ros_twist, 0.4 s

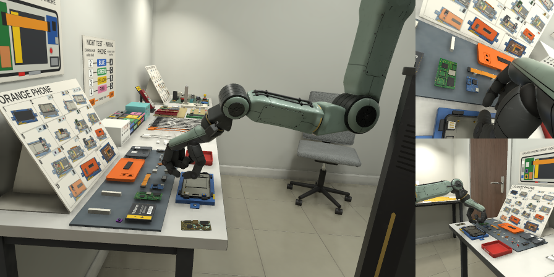R 290 427 42, -1 0 -100, 83 55 -1, 0, tips 22 42 128, 25 70 131, 8 52 89, -14 48 79. Base. Camera -387 771 376, 82 -50 -27, -50 -86 8

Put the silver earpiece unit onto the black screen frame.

twist: {linear: {x: 0.069, y: -0.007, z: 0.007}, angular: {x: 0.01, y: -0.01, z: -0.72}}
gripper: {position: 0.000}
thumb: {thumb_x: 0.000, thumb_y: 0.000, thumb_z: 0.000}
index: {index_x: 0.000, index_y: 0.000, index_z: 0.000}
middle: {middle_x: 0.000, middle_y: 0.000, middle_z: 0.000}
ring: {ring_x: 0.000, ring_y: 0.000, ring_z: 0.003}
cmd_vel: {linear: {x: 0.000, y: 0.000}, angular: {z: 0.000}}
